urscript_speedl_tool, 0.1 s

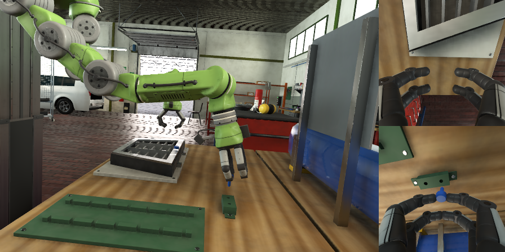R 144 214 698, 30 95 -6, 22 0 98, 14, tips 18 -16 130, 18 14 130, -18 6 129, -18 -6 129. L -81 188 1388, -2 100 0, -100 -2 6, 42, tips 18 29 130, 18 -29 131, -18 -29 131, -18 29 131. Base. Camera 288, 1 12 99, 100 -8 0

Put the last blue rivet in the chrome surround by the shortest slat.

speedl(in_tool([-0.005, 0.002, -0.011, 0.00, 0.00, 0.00]), a=5) # right
rq_move(255) # right
set_thumb([0.000, 0.000, 0.000]) # right
set_index([0.000, 0.000, 0.000]) # right
set_middle([0.000, 0.000, 0.000]) # right
set_ring([0.000, 0.000, 0.000]) # right
speedl(in_tool([0.000, 0.000, 0.000, 0.00, 0.00, 0.00]), a=5) # left
rq_move(170) # left
set_thumb([0.000, 0.000, 0.000]) # left
set_index([0.000, 0.000, 0.000]) # left
set_middle([0.000, 0.000, 0.000]) # left
set_ring([0.000, 0.000, 0.000]) # left
set_base([0.000, 0.000, 0.00])
